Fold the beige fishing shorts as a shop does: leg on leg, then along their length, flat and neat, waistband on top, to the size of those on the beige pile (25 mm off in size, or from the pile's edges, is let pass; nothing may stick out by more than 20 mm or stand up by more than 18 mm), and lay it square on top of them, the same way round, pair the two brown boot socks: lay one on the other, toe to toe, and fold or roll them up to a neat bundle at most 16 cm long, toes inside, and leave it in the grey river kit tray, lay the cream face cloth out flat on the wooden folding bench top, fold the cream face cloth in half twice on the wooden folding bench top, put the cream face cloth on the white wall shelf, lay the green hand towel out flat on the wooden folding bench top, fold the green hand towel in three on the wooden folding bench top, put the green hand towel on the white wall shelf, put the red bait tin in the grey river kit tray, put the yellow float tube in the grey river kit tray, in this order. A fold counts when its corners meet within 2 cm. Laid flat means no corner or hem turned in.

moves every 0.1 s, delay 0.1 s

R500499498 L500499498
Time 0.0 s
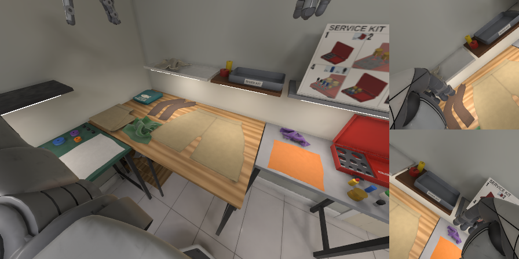C541 R547496327500600500554500584104t509490633i525612635m507613635r489613631e596467243 L429499373500600500446500416104t509510633i525388635m506387635r489387631e377517312 E533541

E510500
E536501
E568503
E593504
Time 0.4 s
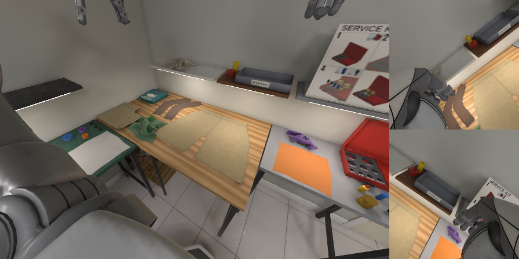C541 R554495323500600500560500580104t509490633i525612635m507613635r489613631e596467236 L440499378500600500440500420104t509510633i525388635m506387635r489387631e384517321 E537541

E599504
E583503
hold
hold
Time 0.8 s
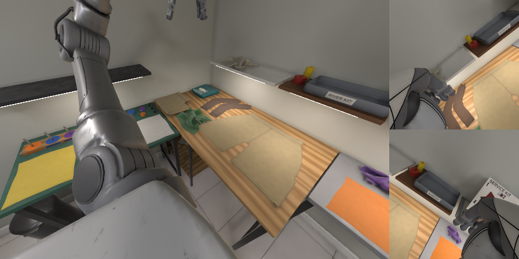C542 R586495296500600500586500551104t509490633i525612635m507613635r489613631e592467199 L500499390500600500414500449104t509510633i525388635m506387635r489387631e427516358 E559542

hold
hold
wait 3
E497502
E479510
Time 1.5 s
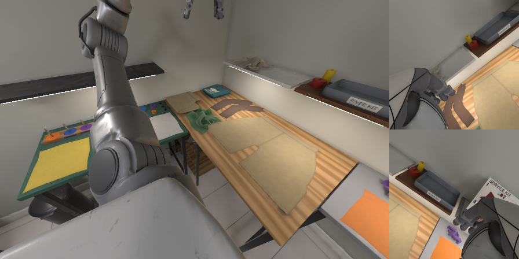C542 R589495291500600500588500547104t509490633i525612635m507613635r489613631e590467195 L508499390500600500412500453104t509510633i525388635m506387635r489387631e434516362 E562542

E449524
E414540
E384554
E365563
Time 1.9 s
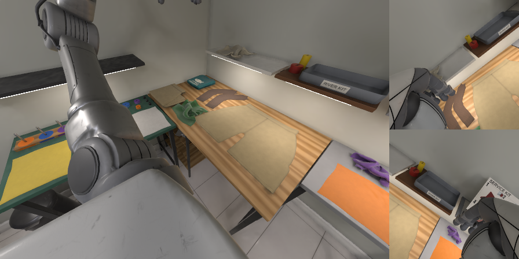C546 R577493306500600500579500561104t509490633i525612635m507613635r489613631e595465211 L481498390500600500421500439104t509510633i525388635m506387635r489387631e413515350 E552547

E360566
E370561
E393550
E428534
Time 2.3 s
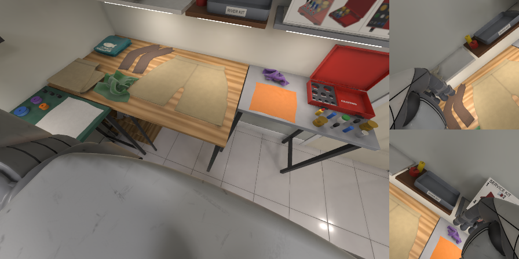C562 R524489341500600500533500594104t509490633i525612635m507613635r489613631e590460270 L398493359500600500467500406104t509510633i525388635m506387635r489387631e362510288 E519562

hold
hold
hold
hold
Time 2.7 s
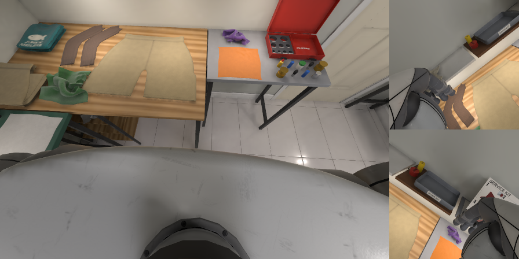C568 R497487345500600500510500600104t509490633i525612635m507613635r489613631e579459293 L370491333500600500491500400104t509510633i525388635m506387635r489387631e353508255 E505569

hold
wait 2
B500504502
B500513507
B501525514
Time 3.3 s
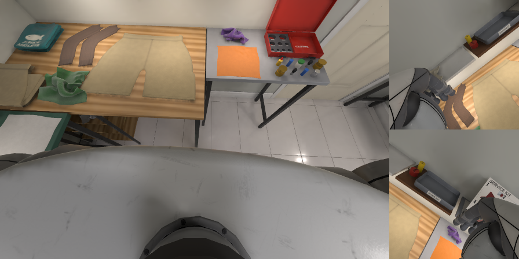C568 R497487346500600500509500600104t509490633i525612635m507613635r489613631e578459294 L370491332500600500491500400104t509510633i525388635m506387635r489387631e352508254 E505569

B501536520
B501545525
B501551529
R499499498 B501554530
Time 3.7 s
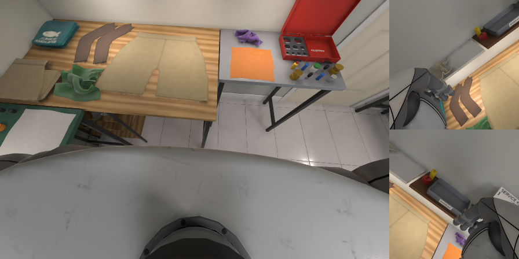C568 R496487346500600500509500600104t509490633i525612635m507613635r489613631e577459294 L370491332500600500491500400104t509510633i525388635m506387635r489387631e352508254 E505569

B501553529
B501549527
B500542524
B500533519
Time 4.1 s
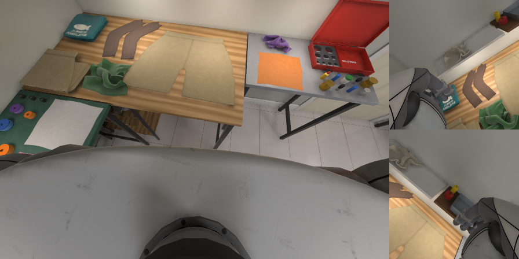C568 R497487345501600500509500600104t509490633i525612635m507613635r489613631e579459293 L370492332501600500491500400104t509510633i525388635m506387635r489387631e354508254 E505569

B501520512
B501509507
B505508512
B512515526
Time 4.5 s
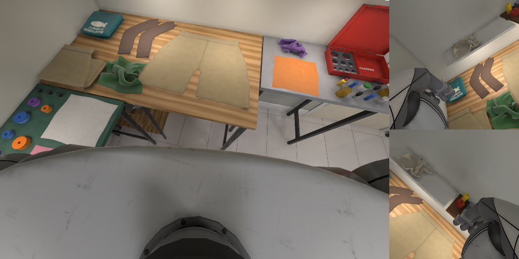C568 R498487346501600500509500600104t509490633i525612635m507613635r489613631e579459295 L371491332500600500491500400104t509510633i525388635m506387635r489387631e353508254 E505569

B519524543
B524532556
B528537564
B528538565
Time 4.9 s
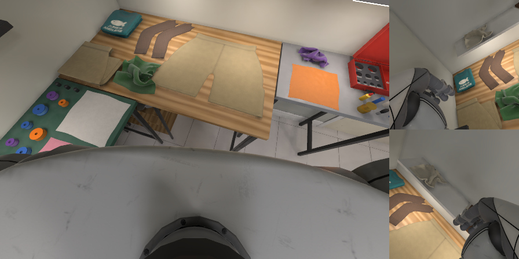C568 R496487346500600500509500600104t509490633i525612635m506613635r489613631e576459294 L370491333500600500491499400104t509510633i525388635m506387635r489387631e351508255 E505569

L503497496 B525534559
B520527548
B514517532
B506508515
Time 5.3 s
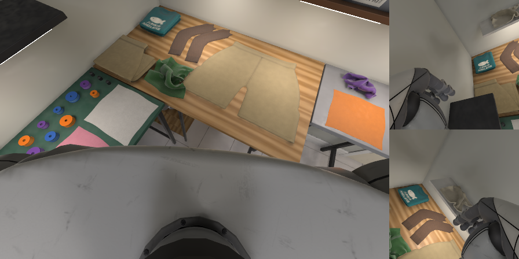C569 R497487345501600500509500600104t509490633i525612635m507613635r489613631e580458292 L370492332501600500491500400104t509510633i525388635m506387635r489387631e354508253 E505569

hold
hold
hold
hold
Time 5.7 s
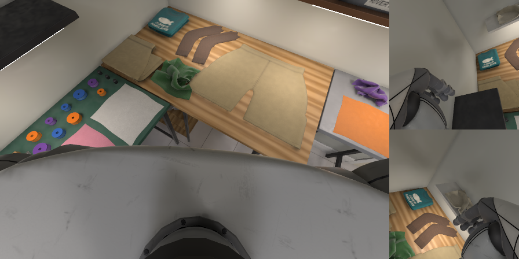C568 R497487345500600500509500600104t509490633i525612635m506613635r489613631e579459293 L371491332500600500491500400104t509510633i525388635m506387635r489387631e352508255 E505569

hold
hold
hold
hold
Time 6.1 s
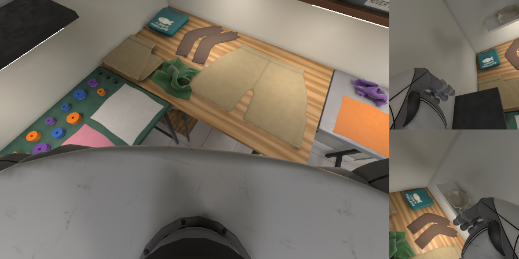C568 R497487346501600500509500600104t509490633i525612635m507613635r489613631e579459293 L370491332500600500491500400104t509510633i525388635m506387635r489387631e353508254 E505569

R502499498 E498491
E493468
E487439
E483418
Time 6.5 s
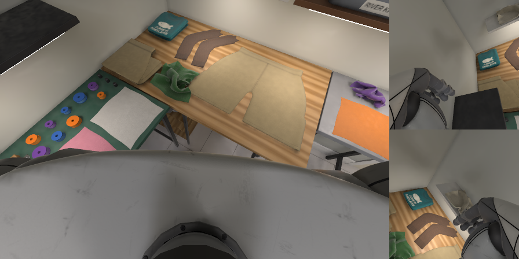C566 R496488345500600500508500600104t509490633i525612635m506613635r489613631e578459294 L369491330500600500492500400104t509510633i525388635m506387635r489387631e352509252 E505567

E483417
E487438
hold
L501499499
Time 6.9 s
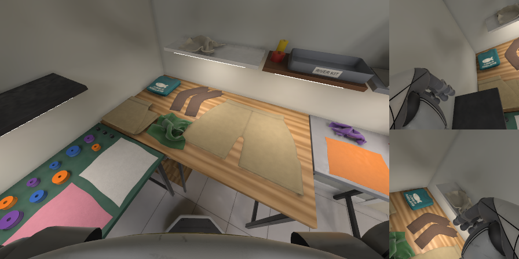C548 R488493339500600500501500600104t509490633i525612635m506613635r489613631e574464293 L363497316500600500499500400104t509510633i525388635m506387635r489387631e352514237 E501548

hold
hold
hold
hold
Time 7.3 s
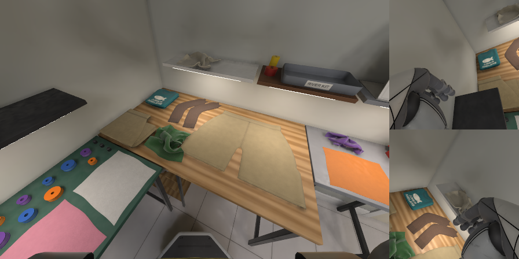C545 R487494338500600500500500600104t509490633i525612635m506613635r489613631e573465293 L362498313500600500500500400104t509510633i525388635m506387635r489387631e352515234 E500545

R508506501m500499500r500499500 L509500501t500499500i500501500m500501500r500501500
R515514504500501500500t501504501i500496501m500496500r500496500 L517501504500501500500t501496501i500504501m500504500r500504500
R525522508501502500500t501507501i500493501m500493500r500493500 L527502508t501493500i500507500m500508500r500508500
R532528510501503500500t502510500i500490500m500490500r500490500 L534503511500501500500t501491500i500509500m500510500r500510500
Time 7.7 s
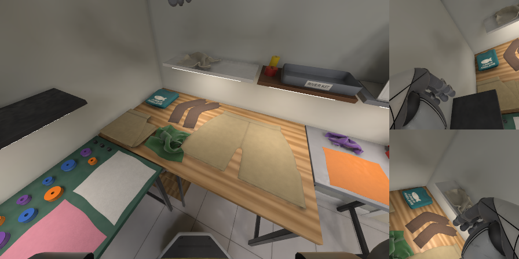C545 R491498339500600500501500600101t509492634i525609636m506610635r489610631e576467294 L366499315500600500499500400101t509507634i525390635m506390635r489390631e352515235 E500545

R534531510501503500500t502510500i500490499m500489500r500490500 L537504512500502500500t502490500i500510500m500510500r500510500
R533532510501503500500t502510500i500491499m500489500r500489500 L536504512t502490500i500510500m500510500r500510500
R532531510501503500500t502510500i500491500m500489500r500490500 L535505511t502490500i500510500m500511500r500510500
R532531510500503500500t502510500i500490500m500489500r500489500e526515502 L534505511501502500500t502489500i500510500m500511500r500511500
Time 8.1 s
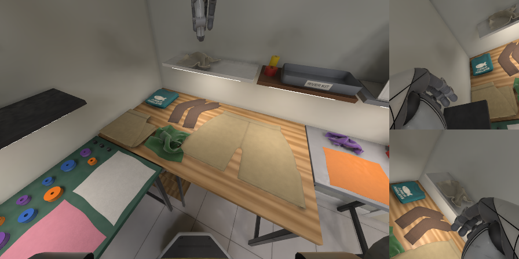C545 R504512344500600502505498600075t511505634i525596635m506596635r489597631e588473296 L381501320500600499497499400075t511495634i525404636m506403635r489403631e353512238 E500545

R533531510500503500500t502510500i500489500m500489500r500489500e526515500 L535504511t502489500i500511500m500511500r500511500
R533532511501503500500t502510500i500489500m500489500r500489500 L536504512500502499500t502489500i500511500m500511500r500511500
R533531511501503500500t502510500i500495500m500495500r500495500 L537504512t500498500i500502500m500501500r500506500
R533531511501503500500t500502500i500495500m500495500r500495500 L536504512501501500500t501484498i499509499m500505499r500505500
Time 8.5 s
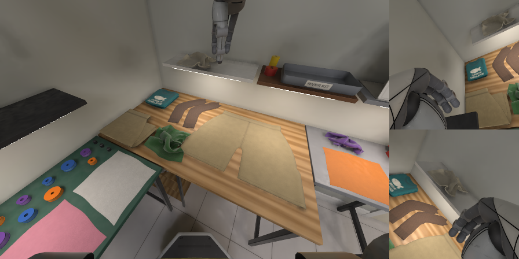C545 R517525349500600503510497599049t513518634i525583635m506582635r489583631e600480296 L395503326500600499495499400048t513481634i525417636m506417635r489417631e355509243 E500545

R533531510501503500500t500502500i500496500 L535504512501502500500t500501500i500503500m500502500r500501500
R532532510501503500500t500502500i500498500m500499500r500497500 L535504511t500499500i500504500m500505500r500503500
R532531510501503499500t501518497i499491499m500495499 L535505511500502500500t500496500i500503500m500501500
R533532511501504499500t500501500i500499500m500499500e521519497 L536505511t502478495i499512497m500505498
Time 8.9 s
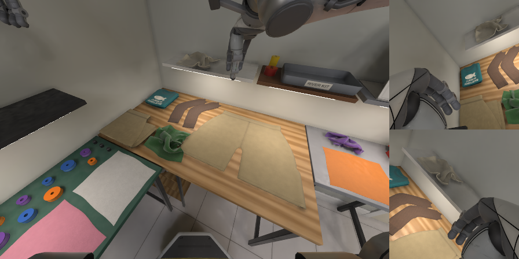C545 R532541355501600504515496599037t514525634i524578635m506579635r489579631e613491296 L412506332499600500492500400040t514477634i524422635m506420635r489420631e360503251 E500545

R533531511501504500500t500507499i500495499m500497499e521518495 L536504512500502499500t500500501i500499500m500501500
R533531510501503500500t499492501i501504500m500502500 L536504512
R532531510501503500500 L535504512501501500500
R533532510501503500500i500504501m500502501 L535504511501502500500
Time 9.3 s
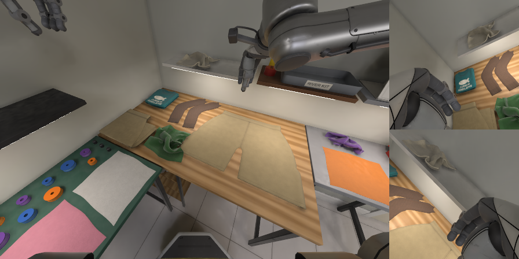C545 R546554360502600505519495598037t514525634i525577635m506578635r489579631e622499294 L427508338500600499490499400038t514476634i524422635m506422635r489421631e365498259 E500545

R533531511502503500500 L535504511e518483514
R532531511502503500500 L535505511e520482513
R532531510501503500500 L535504511501501500500e520485516
R532531510501503500500 L534504512501502500500e520489520
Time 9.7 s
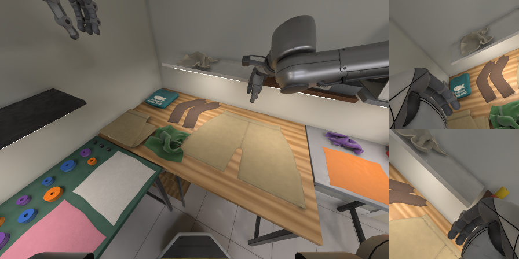C545 R558566365502600507523493597040t514523634i525579636m506579636r489579631e628506291 L440510342499600500489500401039t514477635i524421635m506421635r489421631e371493264 E500545

R531532511501503500500 L534505512e520491521
R530531510502503500500 L533505511500502499500
R525525508 L527503509
R518517505501502500500 L519502506
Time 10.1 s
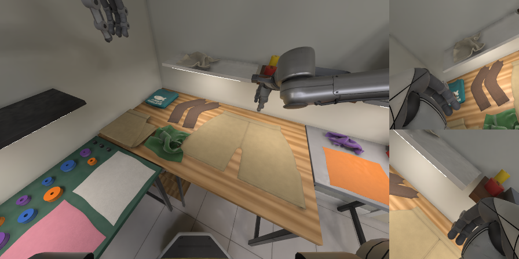C545 R571580369502600508527492596040t514523634i525579636m506579636r489579631e634514288 L454512348500600499486499401039t514477635i524421635m506421635r489421631e379488271 E500545

R509508502 L509501502
L502500499
hold
hold
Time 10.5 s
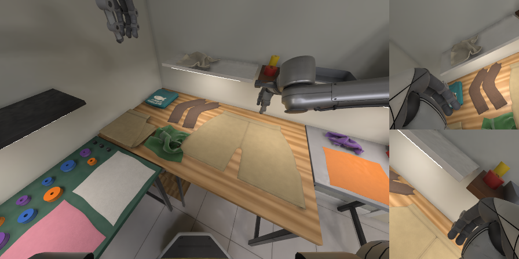C545 R574583371502600508528491596040t514523634i525579636m506579636r489579631e636517287 L458513349500600500486500401039t514477635i524421635m506421635r489421631e383487274 E500545

R500499499 L499499499
hold
L499499498
R499498498
L499498498
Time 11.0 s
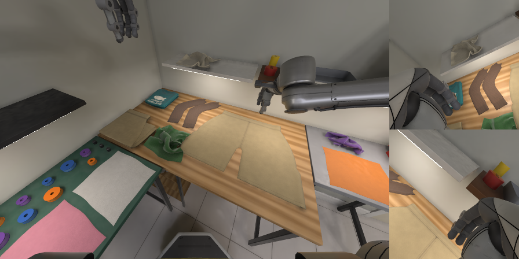C545 R575583371502600508528491596040t514523634i525579636m506579636r489579631e636517287 L458513349500600500486500401039t514477635i524421635m506421635r489421631e383487274 E500545

hold
hold
hold
L499499499
L498498498501500500500
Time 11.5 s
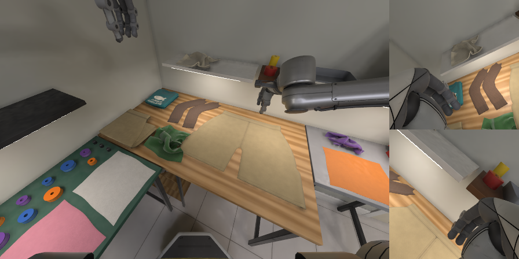C545 R574583371502600508528491596040t514523634i525579636m506579636r489579631e636517287 L458512349500600500486500401039t514477635i524421635m506421635r489421631e383487274 E500545

L496497498502500500500
L494494498502499500500
L492492498503498499500e498498493
L491490497504497499500e497496489
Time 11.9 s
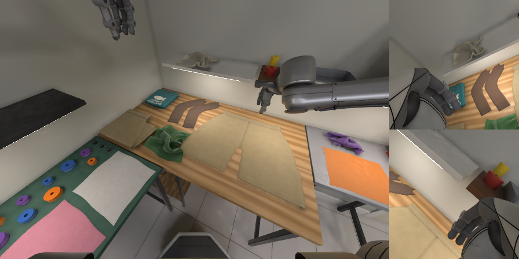C545 R574583370502600508528491596040t514523634i525579636m506579636r489579631e636517287 L456511349500600502487502401039t514477635i524421635m506421635r489421631e382487273 E500545

L488488496505497499500e495497487
L486486496506497498500e493497486
L484484496506496498500e492498484
L481482495507496497500e492498481
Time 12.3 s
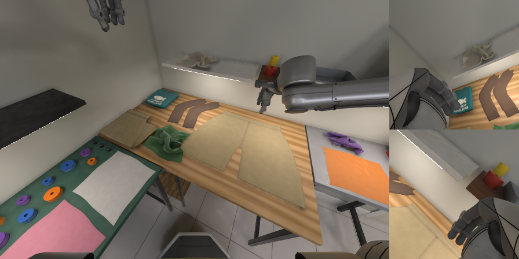C545 R574583371502600508528491596040t514523634i525579636m506579636r489579631e636517287 L451506348502599510491510401039t514477635i524421635m506421635r489421631e379486267 E500545

L480481494508496497500e490500479
L478480493508496496500e489501478
L477480492508495495500e488503477
R500499499 L475480491509495494500e487505476
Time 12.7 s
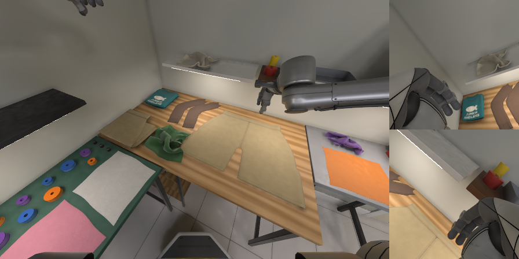C545 R574583371502600508528491596040t514523634i525579636m506579636r489579631e636517287 L442498347507597521498521402039t514477635i524421635m506421635r489421631e375485258 E500545

L475480491510496494500e485508476
L475481490510497493500e484511477
L474482490509497492500e484514478
L475484489509498491500e483517479
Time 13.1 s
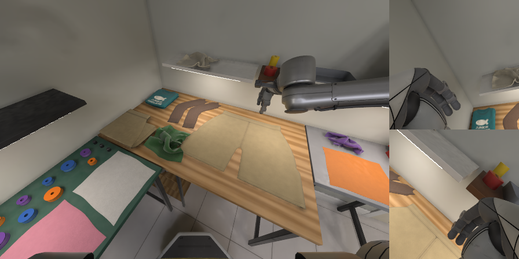C545 R575583371502600508528491596040t514523634i525579636m506579636r489579631e636517287 L432489344515592535507535406039t514477635i524421635m506421635r489421631e368489247 E500545

L477485490509499490500e482520482
L479487490509500489500e482523486
L482490491509501488500e482527490
L486492493509503488500e483528494
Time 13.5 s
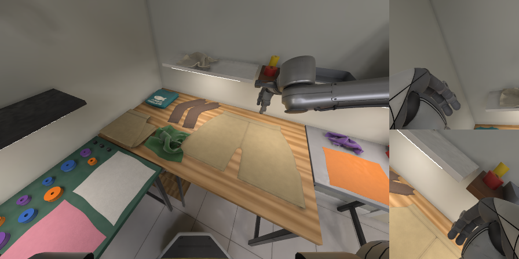C545 R575583371502600508528491596040t514523634i525579636m506579636r489579631e636517287 L423483341528583547514545412039t514477635i524421635m506421635r489421631e360498239 E500545

L490494496508504488500e484528499
L492498499506505488500
L494503504503505488500
L495508510501506488500e489529517
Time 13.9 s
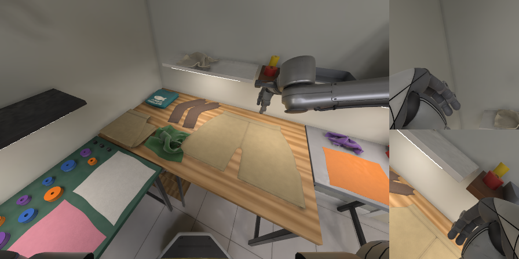C545 R575583371502600508528491596040t514523634i525579636m506579636r489579631e636517287 L419481341546571553517551416039t514477635i524421635m506421635r489421631e353511239 E500545

L499513515499506489500e491529525
L505519521496507490500e494526531
L510524526493508491500e497522534
L519525527493509493500e501518539
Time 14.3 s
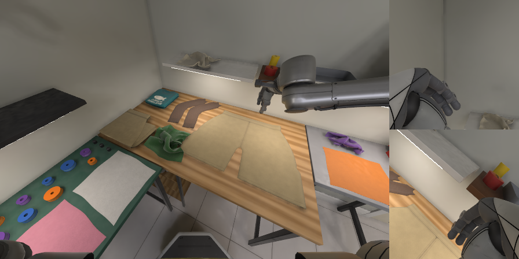C545 R575583371502600508528491596040t514523634i525579636m506579636r489579631e636517287 L420487348561565545517545412039t514477635i524421635m506421635r489421631e349523248 E500545

L529525527492509495500e505513543
L538524525492510497500e509509545
L546522523492511499500e513503546
L553522520493511502500e517496546
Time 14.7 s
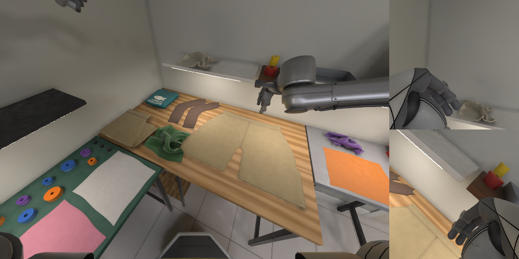C545 R575583371502600508528491595040t514523634i525579636m506579636r489579631e636517287 L434499359571565527506533406039t514477635i524421635m506421635r489421631e351528265 E500545

L557521515494511504500e521489544
L559520511494511506500e524485542
L560520507494510507500e528480540
L559520503495510509500e529478536
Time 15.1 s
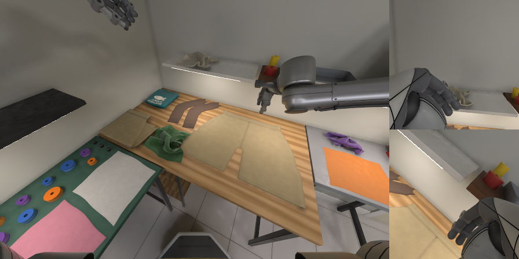C545 R575583370502600508528491595040t514523634i525579636m506579636r489579631e636517287 L458508365569572508488523403039t514477635i524421635m506421635r489421631e359525284 E500545

L555520500496509511500e531474531
L551519497497507512500e532470526
L546518496498506513500e533467521
L540518495499505514500e534466517
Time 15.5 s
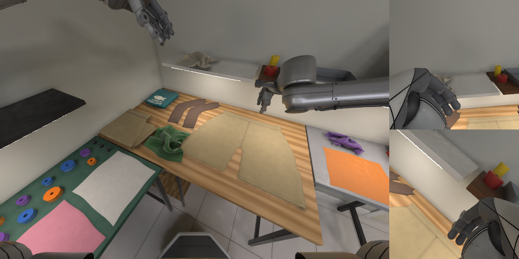C545 R575583370502600508528491596040t514523634i525579636m506579636r489579631e636517287 L481518365556583495473513405039t514477635i524421635m506421635r489421631e372513297 E500545

L534518495500504514500e533467513
L528517495500503514500e533468509
L523515495501502514500e532468505
L517513496502501514500e531469501
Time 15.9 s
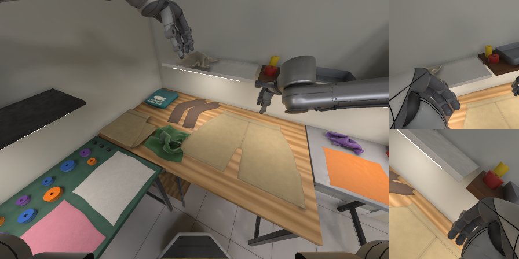C545 R575583370502600508528491596040t514523634i525579636m506579636r489579631e636517287 L494526363537592491465505406039t514477635i524421635m506421635r489421631e386498302 E500545

L512511497502500513500e529471499
L507509498502499512500e527473497
L504506499503499511500e525475495
L501505500503499511500e523478494
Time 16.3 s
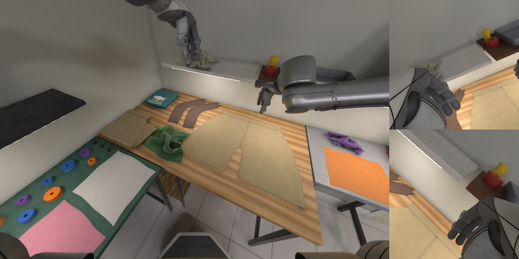C545 R574583370502600508528491596040t514523634i525579636m506579636r489579631e636517287 L498531363519598493465501406039t514477635i524421635m506421635r489421631e398486301 E500545

L499503500503499510500e521481494
L498501501503498508500e518484494
L497500501503498507500e516486495
L496500500502498506500e513489495
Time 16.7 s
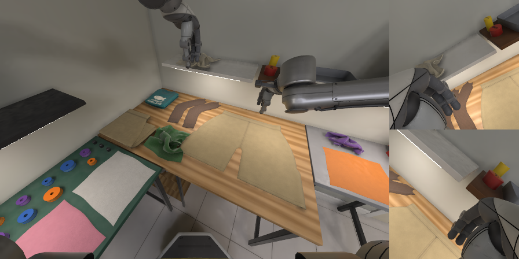C545 R574583370502600508528491596040t514523634i525579636m506579636r489579631e636517287 L497533364505600498467500406039t514477635i524421635m506421635r489421631e407475297 E500545

L497499500502499504500e510492496
L497499500501499503500
hold
L498499499501500501500
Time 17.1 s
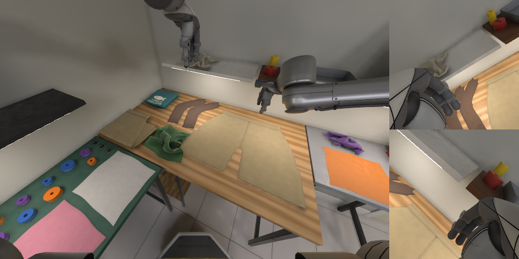C545 R574583370502600508528491596040t514523634i525579636m506579636r489579631e636517287 L496533365500600499468499405039t514477635i524421635m506421635r489421631e410473295 E500545

hold
L499499498
hold
hold
hold
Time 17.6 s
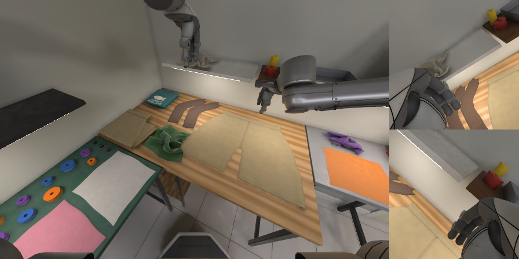C545 R574583370502600508528491596040t514523634i525579636m506579636r489579631e636517287 L496533365500600500468500405039t514477635i524421635m506421635r489421631e410473295 E500545

hold
L498500498
hold
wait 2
R497505502 L500507501
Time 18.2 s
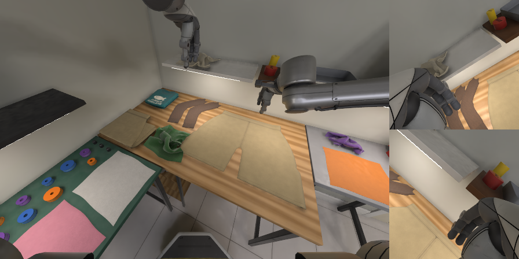C545 R574583370502600508528491596040t514523634i525579636m506579636r489579631e636517287 L496533364500600500468500405039t514477635i524421635m506421635r489421631e410473295 E500545

R495512505500501500500 L502516504e506504509
R493519509 L503527508e508508513
R492525512499501500500e490510520 L504534510e508512517
R491527514e488512522 L505538511e508515520
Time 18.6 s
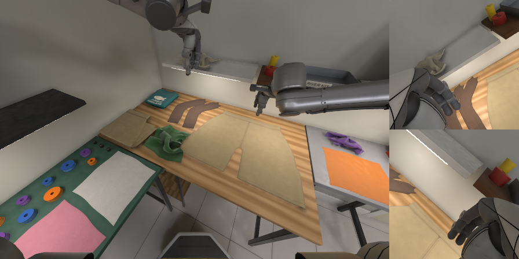C545 R573589374502600508529492595040t514523634i525579636m506579636r489579631e634519291 L498541367500600500468500405039t514477635i524421635m506421635r489421631e412474298 E500545

R490527513500501500500e488514522 L505538510e509516521
R490527512500502501500e488516521 L505538509e509518521
R491527512 L505538509e509520521
R492527512500501500500 L505537510500500499500e509522522
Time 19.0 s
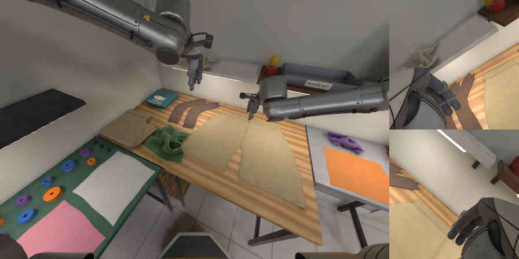C545 R569601379502600506531493595040t514523634i525579636m506579636r489579631e629524299 L500558372499600500468500405039t514477635i524421635m506421635r489421631e415480306 E500545

R491528512500501500500 L505538511e509523522
R490527513500501500500 L505538510
R491527513500502500500 L505538510
R491526513 L505537510
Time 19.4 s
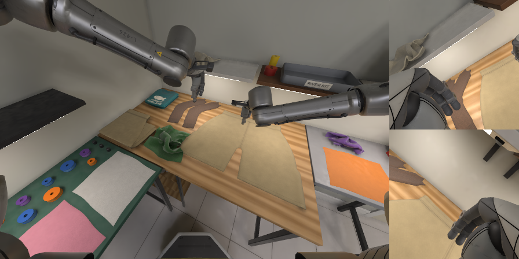C545 R566614385502600505533494594040t514523634i525579636m506579636r489579631e624532306 L503575377500600499468499405039t514477635i524421635m506421635r489421631e419489314 E500545

R491526512500501500500 L505536510e510527519
R493521509500501500500 L504530508e509522515
R495514506 L503521505
R496507502 L500510502
